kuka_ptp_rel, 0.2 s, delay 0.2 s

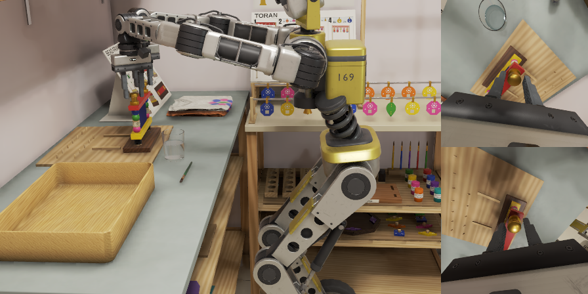R joints 100 13 -86 53 -86 101 92, 568 -105 190, 0 0 -100, -79 -61 0, 37. L joints 106 7 -100 51 -72 94 162, 559 56 190, 0 0 -100, 87 49 0, 37. Torso joints 317. Base. Camera 68 1805 591, 13 -94 -31, -99 -12 -4

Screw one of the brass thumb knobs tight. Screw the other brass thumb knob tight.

R: PTP_REL {A1 -0.10, A2 -0.29, A3 0.25, A4 -0.44, A5 -0.29, A6 0.17, A7 -22.64}
